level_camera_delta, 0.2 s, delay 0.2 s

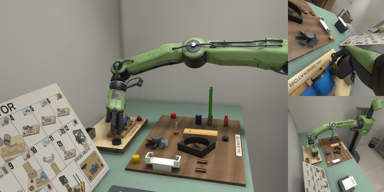R -116 372 918, -18 98 0, 0 0 -100, 10, tips 14 33 123, 30 56 123, 6 60 125, -10 41 59. Base. Camera 428, -1 27 96, 100 3 0

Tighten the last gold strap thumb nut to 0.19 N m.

R500499497499517491490t509547470i490482491m499475485r500501498
